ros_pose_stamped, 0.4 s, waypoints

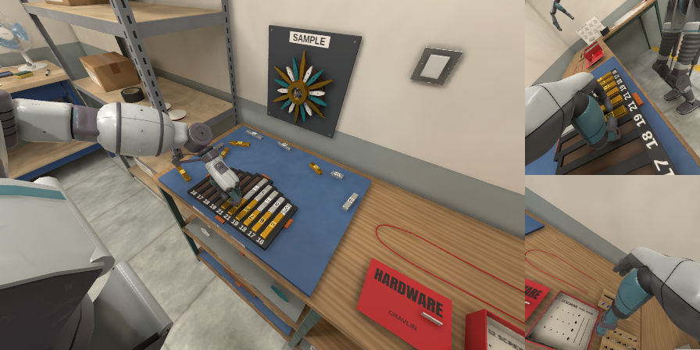R 556 -414 319, 0 0 -100, 100 0 0, 119, tips 21 -14 152, 30 130 154, 6 130 155. L 450 428 37, 0 -13 -99, -1 99 -13, 6, tips 24 -39 133, 27 -75 135, 9 -55 79. Base. Head 39 44. Camera 168 51 619, 56 45 -70, 63 -78 0
right_pose: {position: {x: 0.5564, y: -0.4142, z: 0.3194}, orientation: {x: 0.707, y: 0.707, z: 0.000, w: 0.000}}
right_gripper: {position: 0.1190}
right_thumb: {thumb_x: 0.0213, thumb_y: -0.0135, thumb_z: 0.1519}
right_index: {index_x: 0.0300, index_y: 0.1296, index_z: 0.1536}
right_middle: {middle_x: 0.0057, middle_y: 0.1303, middle_z: 0.1545}
left_pose: {position: {x: 0.4501, y: 0.4276, z: 0.0370}, orientation: {x: -0.007, y: 0.998, z: -0.066, w: 0.001}}
left_gripper: {position: 0.0058}
left_thumb: {thumb_x: 0.0242, thumb_y: -0.0388, thumb_z: 0.1328}
left_index: {index_x: 0.0267, index_y: -0.0748, index_z: 0.1349}
left_middle: {middle_x: 0.0089, middle_y: -0.0553, middle_z: 0.0794}
base: {forward: 0.0000, left: 0.0000, turn_left: 0.000}
head: {pan: 0.678, tilt: 0.774}

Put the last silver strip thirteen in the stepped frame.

right_pose: {position: {x: 0.5564, y: -0.4142, z: 0.3195}, orientation: {x: 0.707, y: 0.707, z: 0.000, w: 0.000}}
left_pose: {position: {x: 0.4554, y: 0.4378, z: 0.0712}, orientation: {x: -0.081, y: 0.995, z: -0.059, w: 0.007}}
left_gripper: {position: 0.0089}
left_thumb: {thumb_x: 0.0242, thumb_y: -0.0370, thumb_z: 0.1328}
left_index: {index_x: 0.0257, index_y: -0.0788, index_z: 0.1349}
left_middle: {middle_x: 0.0089, middle_y: -0.0549, middle_z: 0.0874}
base: {forward: 0.0000, left: -0.0003, turn_left: 0.000}
